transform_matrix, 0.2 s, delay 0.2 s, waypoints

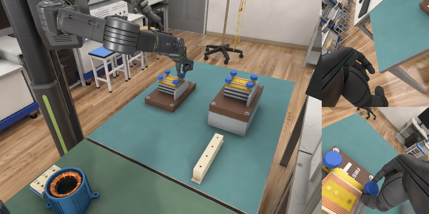R 538 -130 109, 0 -1 -100, 64 77 0, 16, tips 14 19 104, 13 58 105, 5 38 59, -8 34 53, -18 34 47. L 453 289 181, 0 0 -100, -93 38 0, 16, tips 14 -20 90, 14 -59 92, 5 -36 62, -8 -34 55, -18 -33 50. Base. Camera 354 -1074 617, 7 81 -58, 99 -11 -3
right matrix: -0.766 0.643 0.003 0.538 0.643 0.766 -0.005 -0.130 -0.005 -0.002 -1.000 0.109; gripper: 0.016; thumb: 0.014 0.019 0.104; index: 0.013 0.058 0.105; middle: 0.005 0.038 0.059; ring: -0.008 0.034 0.053; little: -0.018 0.034 0.047
left matrix: -0.377 -0.926 0.004 0.453 -0.926 0.377 -0.002 0.289 0.000 -0.005 -1.000 0.181; gripper: 0.016; thumb: 0.014 -0.020 0.090; index: 0.014 -0.059 0.092; middle: 0.005 -0.036 0.062; ring: -0.008 -0.034 0.055; little: -0.018 -0.033 0.050
base: 0.000 0.000 0.000

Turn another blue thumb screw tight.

right matrix: -0.762 0.648 0.002 0.538 0.648 0.762 -0.006 -0.130 -0.005 -0.003 -1.000 0.110; gripper: 0.006; thumb: -0.002 0.027 0.105; index: 0.028 0.051 0.105; middle: 0.005 0.038 0.058; little: -0.018 0.034 0.048
left matrix: -0.377 -0.926 0.004 0.453 -0.926 0.377 -0.002 0.289 0.001 -0.004 -1.000 0.181; gripper: 0.015; thumb: 0.014 -0.019 0.090; index: 0.015 -0.058 0.092; middle: 0.006 -0.036 0.062; little: -0.018 -0.033 0.049
